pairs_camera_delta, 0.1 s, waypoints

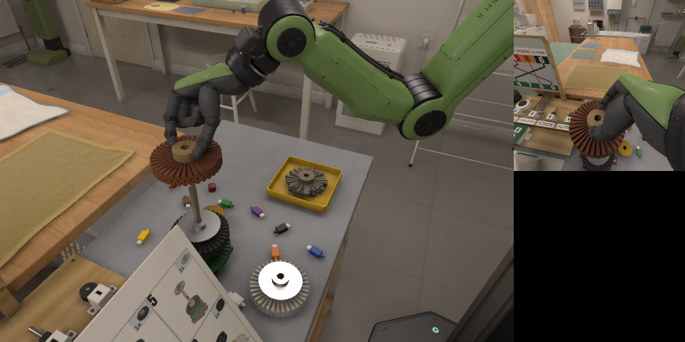R -111 -40 536, -28 94 20, -84 -34 43, 22, tips 15 20 124, 15 69 125, 7 45 63, -10 42 56. Camera 594, -1 -78 -63

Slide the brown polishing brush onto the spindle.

position x=+1 y=+4 z=+4 rotation rx=+0.0 ry=-0.6 rz=-0.2 grip=-16 thumb thumb_x=+1 thumb_y=+15 thumb_z=-4 index index_x=+2 index_y=-15 index_z=-4 middle middle_x=+0 middle_y=+0 middle_z=+0 ring ring_x=+0 ring_y=+0 ring_z=+0
